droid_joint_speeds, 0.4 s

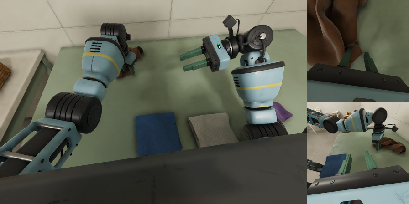R joints 59 22 -1 101 -84 95 124, 512 -165 987, 4 94 -33, 99 -1 11, 39. L joints 89 -14 -11 40 6 -94 -19, 677 49 820, 12 -9 -99, -61 -79 0, 39. Torso joints 393. Base. Head -8 58. Camera 187 -10 1282, 52 -7 -85, -14 -99 0

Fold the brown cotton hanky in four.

[0.00, 0.00, 0.00, 0.00, 0.00, 0.00, 0.00, 0.65, 0.01, 0.00, 0.00, -0.05, 0.00, 0.04, 0.00, 0.65, 0.000, 0.000, 0.000, 0.000, 0.00, 0.00]
